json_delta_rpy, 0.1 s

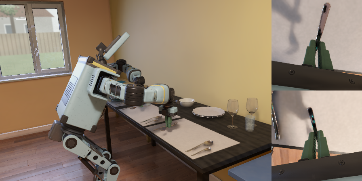R 392 -452 61, 1 1 -100, 38 -93 0, 6. L 435 27 71, 0 0 -100, -5 -100 0, 8. Base. Camera -304 -1546 566, 40 89 -21, 91 -42 -7

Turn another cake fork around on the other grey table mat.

{"right": {"position": {"x": -0.2, "y": 7.3, "z": 0.9}, "rotation": {"roll": -0.1, "pitch": 0.1, "yaw": 7.5}, "grip": 0.00}, "left": {"position": {"x": -1.2, "y": 7.9, "z": -0.3}, "rotation": {"roll": -0.1, "pitch": 0.0, "yaw": -8.2}, "grip": 0.00}}
